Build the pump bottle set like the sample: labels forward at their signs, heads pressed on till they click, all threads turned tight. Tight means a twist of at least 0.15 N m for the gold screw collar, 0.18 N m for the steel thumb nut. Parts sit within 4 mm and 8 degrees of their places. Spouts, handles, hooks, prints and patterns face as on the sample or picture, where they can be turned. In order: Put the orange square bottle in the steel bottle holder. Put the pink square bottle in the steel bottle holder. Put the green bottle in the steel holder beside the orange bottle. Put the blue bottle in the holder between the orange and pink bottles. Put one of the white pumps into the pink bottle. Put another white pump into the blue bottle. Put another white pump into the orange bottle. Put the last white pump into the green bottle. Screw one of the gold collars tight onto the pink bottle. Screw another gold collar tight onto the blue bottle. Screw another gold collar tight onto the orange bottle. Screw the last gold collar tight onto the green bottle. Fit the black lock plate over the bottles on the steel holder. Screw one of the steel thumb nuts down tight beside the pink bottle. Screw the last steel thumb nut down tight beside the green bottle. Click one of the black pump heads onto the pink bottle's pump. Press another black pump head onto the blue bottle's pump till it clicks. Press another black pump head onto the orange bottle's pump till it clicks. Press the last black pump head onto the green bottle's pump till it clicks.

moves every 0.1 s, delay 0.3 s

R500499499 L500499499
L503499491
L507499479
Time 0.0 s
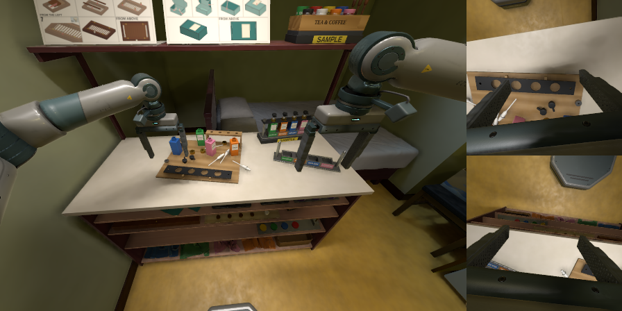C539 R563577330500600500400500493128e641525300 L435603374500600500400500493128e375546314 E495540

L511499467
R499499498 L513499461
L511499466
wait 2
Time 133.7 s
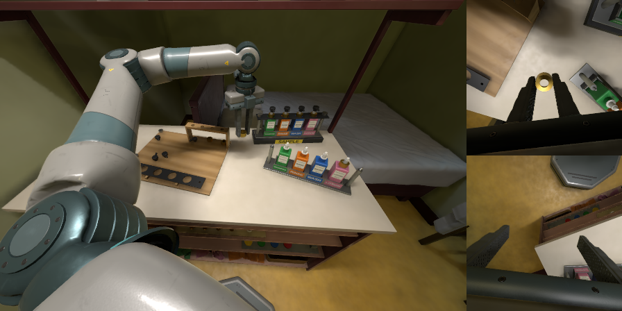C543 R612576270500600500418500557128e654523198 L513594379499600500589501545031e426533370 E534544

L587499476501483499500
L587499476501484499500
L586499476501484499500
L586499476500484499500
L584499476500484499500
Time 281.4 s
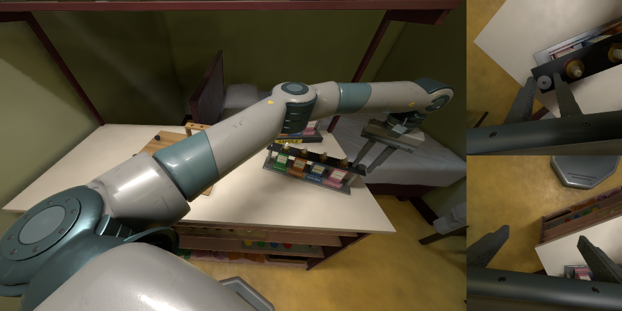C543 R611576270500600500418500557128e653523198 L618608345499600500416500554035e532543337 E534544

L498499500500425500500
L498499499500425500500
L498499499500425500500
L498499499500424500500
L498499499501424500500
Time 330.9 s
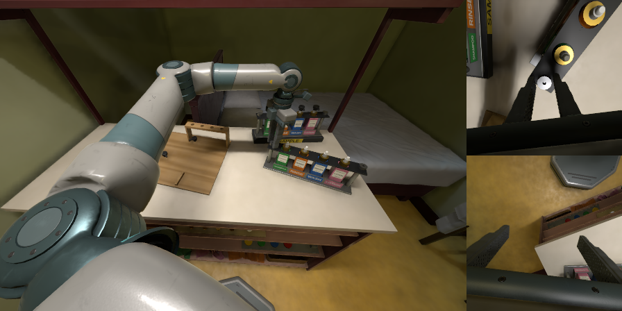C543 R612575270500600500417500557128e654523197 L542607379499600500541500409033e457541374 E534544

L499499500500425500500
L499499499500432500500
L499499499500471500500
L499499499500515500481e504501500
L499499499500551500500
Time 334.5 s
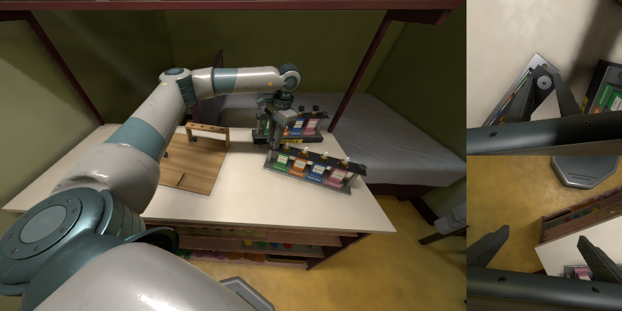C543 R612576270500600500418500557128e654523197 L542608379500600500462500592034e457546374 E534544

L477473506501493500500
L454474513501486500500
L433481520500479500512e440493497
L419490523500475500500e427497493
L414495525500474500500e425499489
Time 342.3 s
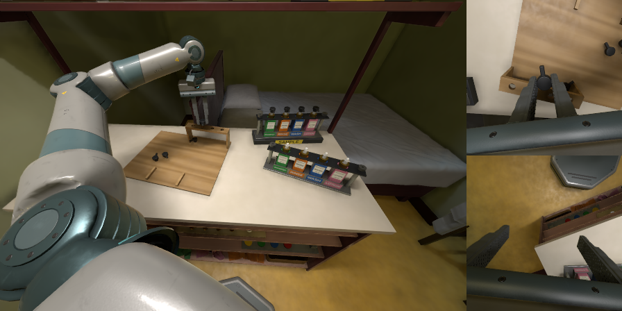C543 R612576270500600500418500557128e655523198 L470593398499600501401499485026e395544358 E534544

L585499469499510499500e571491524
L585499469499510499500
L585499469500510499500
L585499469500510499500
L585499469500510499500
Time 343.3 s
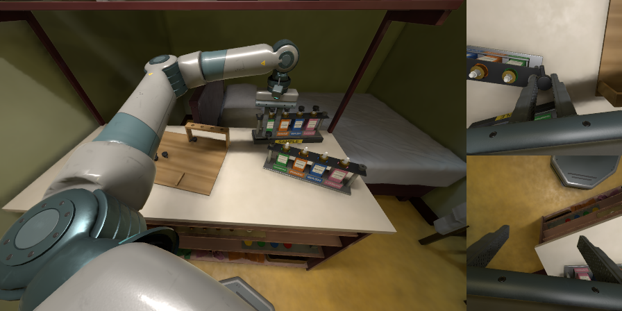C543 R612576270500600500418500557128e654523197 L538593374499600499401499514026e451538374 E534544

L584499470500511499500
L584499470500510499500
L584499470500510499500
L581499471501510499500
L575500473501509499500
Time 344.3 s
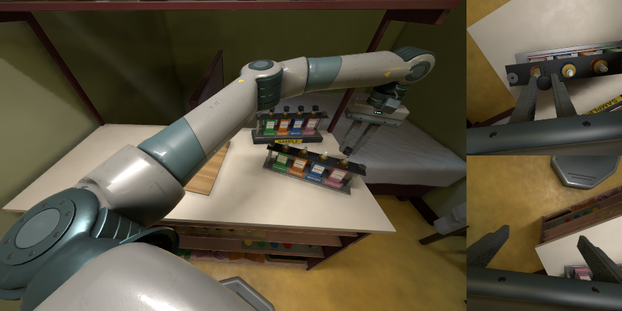C543 R612576270500600500418500557128e653523198 L602594351499600500408499539026e516536352 E534544

hold
hold
hold
L499499500
L499500500500501499500
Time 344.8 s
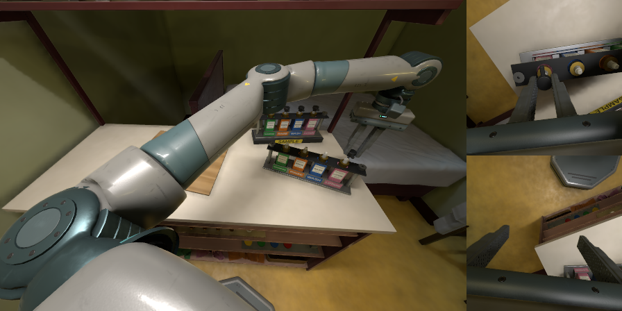C543 R612576270500600500418500557128e654523198 L605595351499600500409499541026e520537349 E534544

L499503499
L499504499500502500500
hold
hold
hold
hold
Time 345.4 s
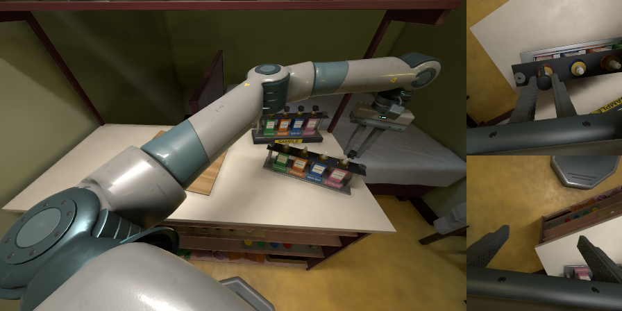C543 R612576270500600500418500557128e654523198 L605596351500600500409500542026e520537349 E534544

hold
hold
L498499500
L497499500
hold
L497499500
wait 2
L498500500
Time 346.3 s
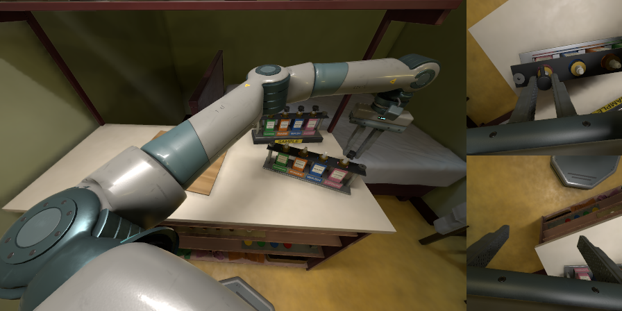C543 R612576270500600500418500557128e654523198 L605596351499600500410499543026e520537349 E534544

L498501500
L498502500
L498503499
L498503499
L498503499
L498503500
L498503500
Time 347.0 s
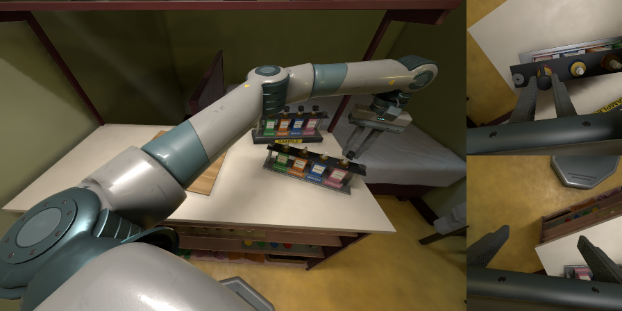C543 R612576270500600500418500557128e654523198 L605597351499600500410499543026e520538349 E534544

hold
hold
hold
L498508500
L498514500
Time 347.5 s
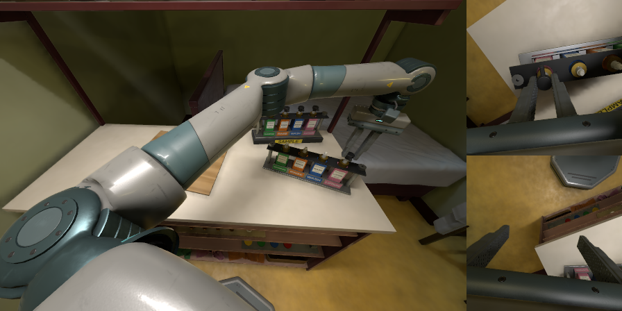C543 R612576270500600500418500557128e654523198 L605599351500600500410500543026e520539350 E534544

L498518500
L499520500
hold
L499516500
hold
hold
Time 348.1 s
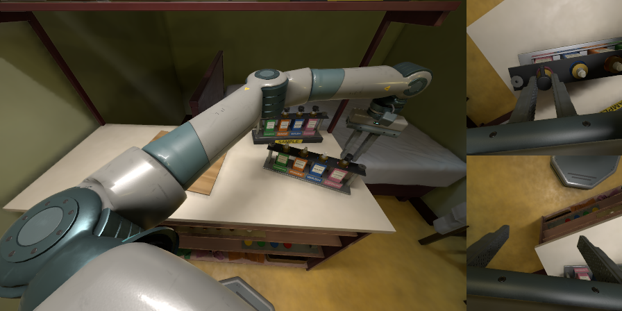C543 R612576270500600500418500557128e654523199 L605600351500600500409500543026e520540350 E534544

L499508500
L498501500
L498498500
L498496500
L498496500
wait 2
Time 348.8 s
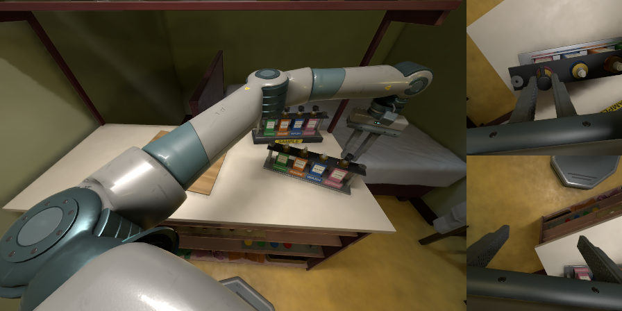C543 R612576270500600500418500557128e654523198 L605600351500600500409500542026e520540350 E534544

hold
hold
L498498500
L498500500500500499512
hold
hold
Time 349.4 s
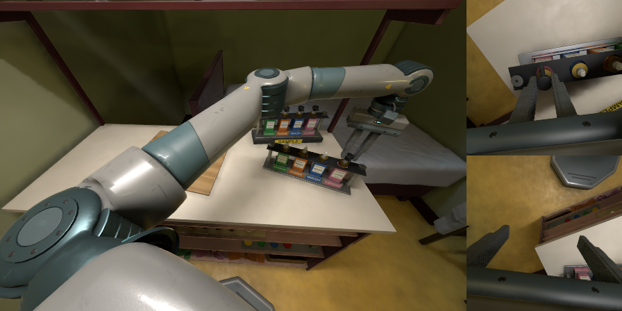C543 R612576270500600500418500557128e653523198 L605600351499600500409499542026e520539350 E534544

L499500499500500500500
L498498499
L496486499
L489474501
L468469505500499500500
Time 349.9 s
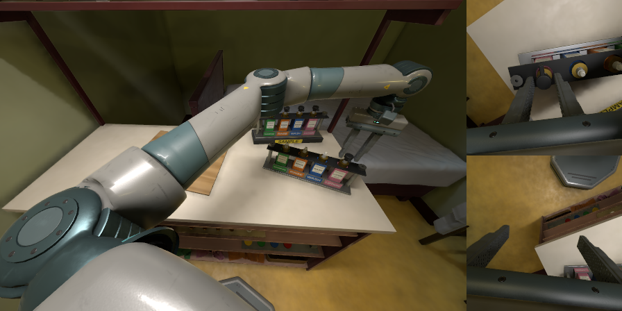C543 R612576270500600500418500557128e654523198 L605600351500600500409500542038e519540350 E534544

L443473508500498500508
L424483512500497500500
L413491514500497500500
L410497514499496500500
L409499512499496501500e418500531
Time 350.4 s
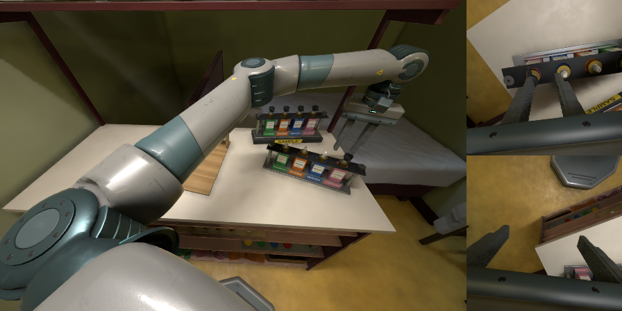C543 R611576270500600500418500557128e653523198 L594591353500600501409500541046e512535355 E534544

L410499512499496501500
L409499512499497501500
L409499513499497501500
L408500513499497501500
L409500513499496501500
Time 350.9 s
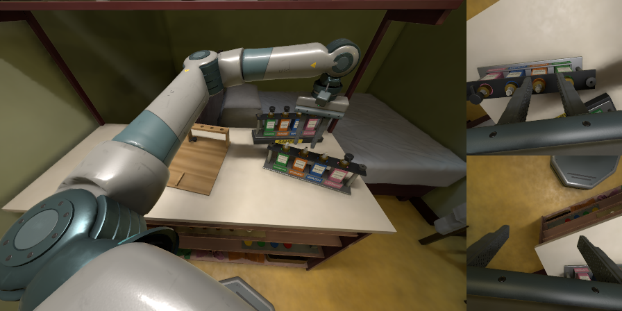C543 R612576270500600500418500557128e654523197 L560590358501600501407500537046e479534370 E534544

L409500513499496501500e413507497
L409500513499496501500e413507491
L409500513e413507485
L409500513500497501500
L410499513500496501500
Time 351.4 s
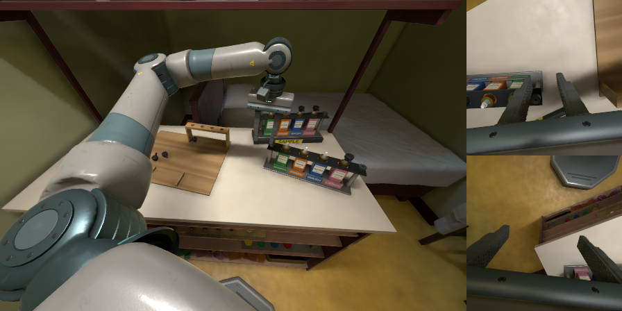C543 R612576270500600500418500557128e654523197 L525590364501600500405501532046e444537373 E534544

L411499513500496501500
L411499513500496501500
L411500513500497501500
L411500512500497501500
L411502512500497501500
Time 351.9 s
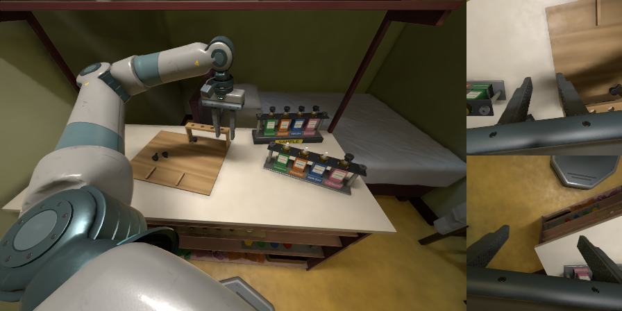C543 R612576270500600500418500557128e654523197 L489590370501600500404501528046e409541365 E534544

L412506512500496501500
L413514512500496501500
L416524512500496501500
L421535511500496501500
L425544510
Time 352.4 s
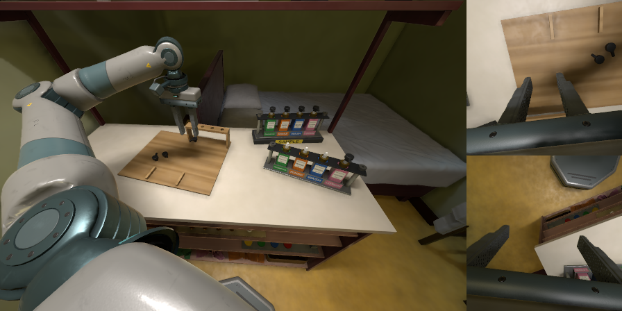C543 R612576270500600500418500557128e655523198 L454591376501600500403501523046e381547347 E534544

Re500500501 L428550510501497501500e468511454
L431552510501497501500e474510458
L438550509501496500500
L447545507
L462536504
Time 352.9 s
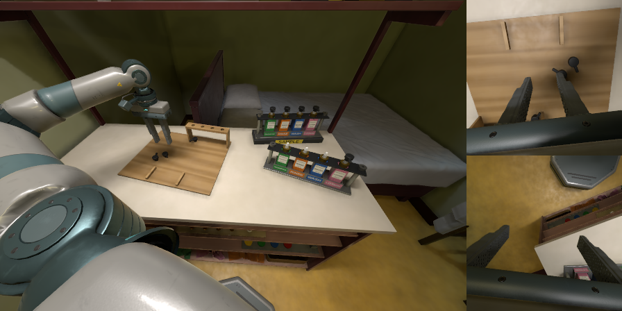C543 R612576270500600500418500557128e655523198 L423607382500600500402500519046e363551326 E534544

L477528502501499501500
L489517500501499501500
hold
hold
hold
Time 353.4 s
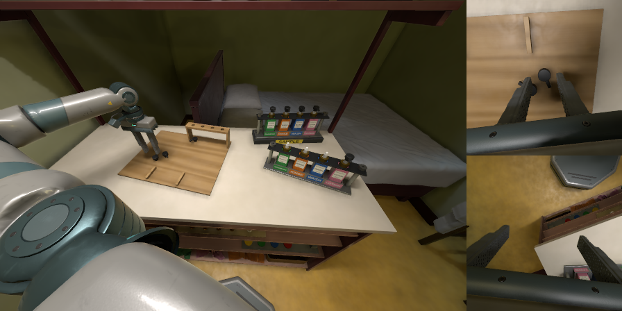C543 R612576270500600500418500557128e655523198 L406623384500600500401501516046e357553315 E534544

hold
hold
hold
L502498499
L503498499
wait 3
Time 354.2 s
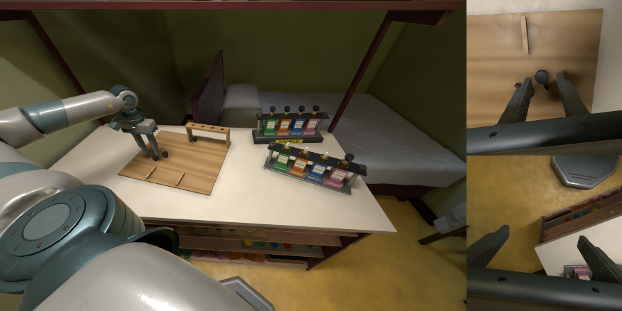C543 R612576270500600500418500557128e655523198 L405625384500600500401500515046e356553315 E534544

L502507498
L502515498
L502521498
L501521498
L501516498
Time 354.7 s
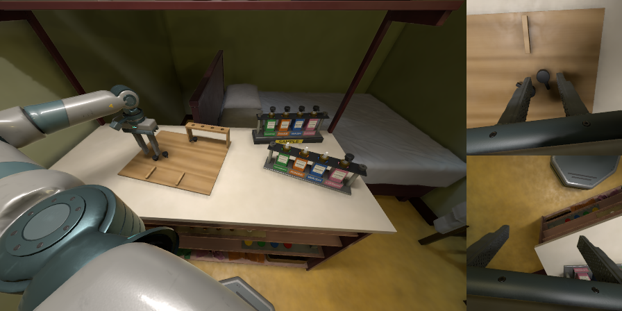C543 R612576270500600500418500557128e655523198 L406625384500600500401500515046e356553315 E534544

L500510499
L500504499
hold
hold
L500499499500500500460
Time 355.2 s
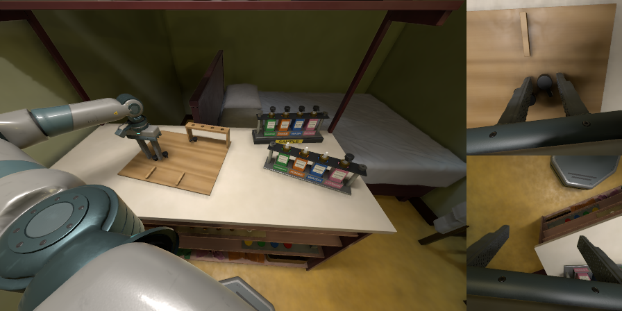C543 R612576270500600500418500557128e655523198 L407633384500600500401500515046e357553316 E534544

L500499499500500500460
L500499499500500500460
L500498498500500500490
L500498498500500500490
L500498499500500500490
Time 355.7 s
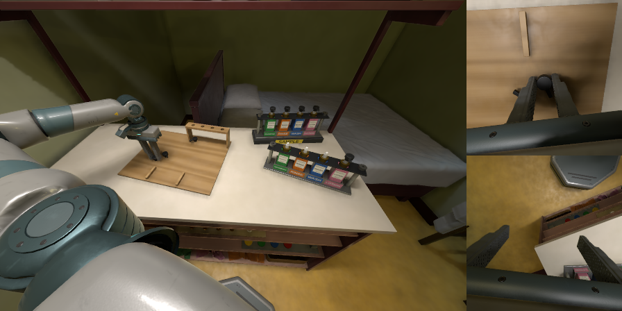C543 R612576270500600500418500557128e655523198 L407633384500600500401500515026e357553316 E534544

L500499499
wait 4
L502485498
L506471498500497500500e501503500
L523455496500488500500
L541447493500479500500
L556442491500472500500
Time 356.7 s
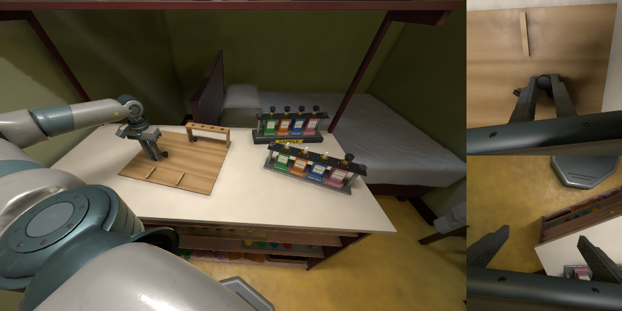C543 R612576270500600500418500557128e655523198 L407633384500600500401500515026e357553316 E534544

L563442491500469500500
L567444490500467500500
L569446489500467500500
L572453488499466500500
L576460488499466499500e546484552
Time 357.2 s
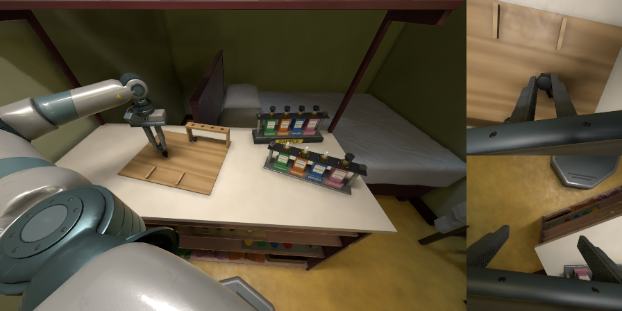C543 R612575270500600500418500557128e655523198 L422612382500600501401500488026e361552323 E534544

L581471487499466499500
L584480487500466499500
L586489486500466500500
L586495486500466499500
L587498487500466499500e572486545
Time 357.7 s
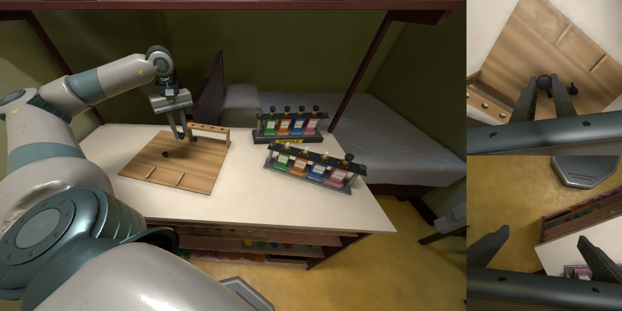C543 R612576270500600500418500557128e655523198 L451595378500600500417500445026e377548343 E534544

L587499487500466499500e574484540
L587499487501467499500
L587499486501467499500
L587499486501466499500
L586500487500466499500
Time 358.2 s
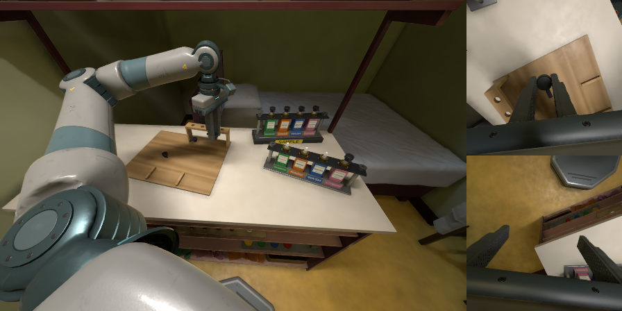C543 R612576270500600500418500557128e654523198 L486593373499600500450499413026e403542362 E534544

L586500487500466499500e586488514
L586500487500466499500
L587499487501466499500
L586499487501466499500
L586499487501467499500
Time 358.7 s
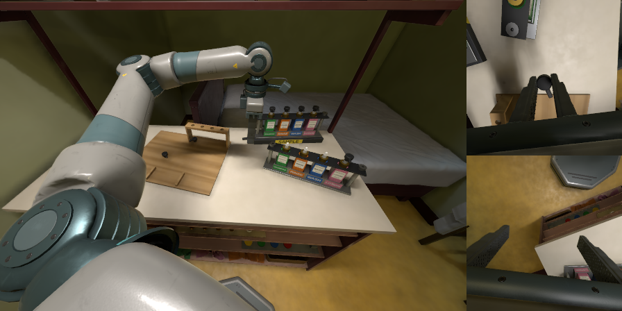C543 R612576270500600500418500557128e654523197 L520593368499600500495499400026e436537373 E534544

L586499488501467499500
L586499488501467499500
L585499488501467499500
L578499489501469499500
L567500491501473499500
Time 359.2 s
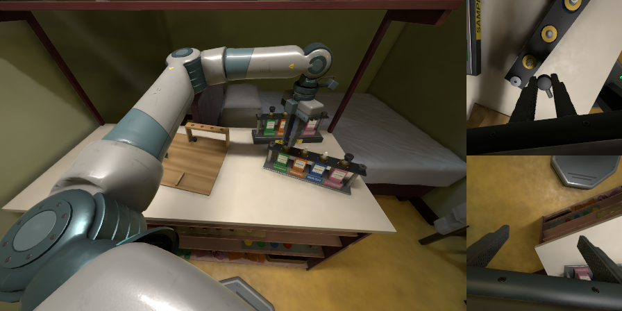C543 R612576270500600500418500557128e654523197 L555593363499600499540500408026e471533371 E534544

L548504494501479499500
L529508497501486499500
L513507500501492499500
L504504501
hold
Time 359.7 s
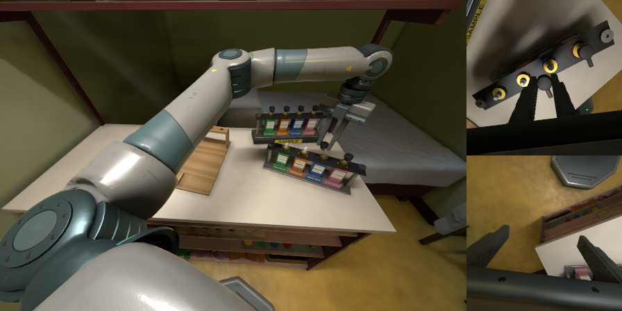C543 R612576270500600500418500557128e653523198 L585593358499600499573501431026e500532361 E534544

hold
L499499499
hold
hold
hold
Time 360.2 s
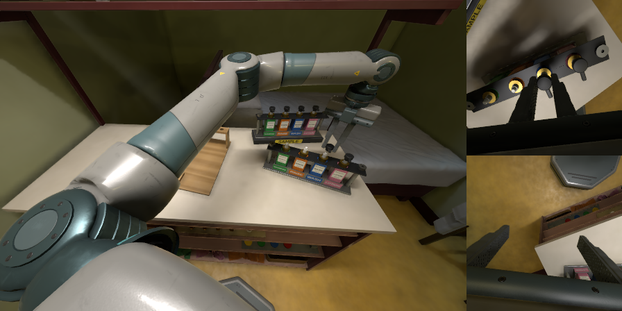C543 R612576270500600500417500557128e654523198 L589595358500600500577501437026e504533360 E534544

L496499500
hold
L496499500
hold
L498499500
hold
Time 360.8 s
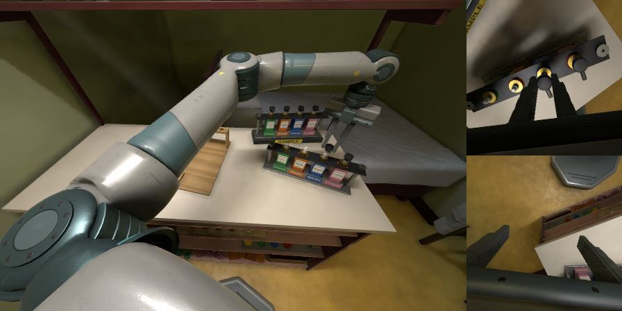C543 R612576270500600500418500557128e654523198 L588595358500600500577501437026e503533360 E534544

hold
L499502499500501499500
L499505498500502499500
L499507498
L499506499
L498504499
L498503500
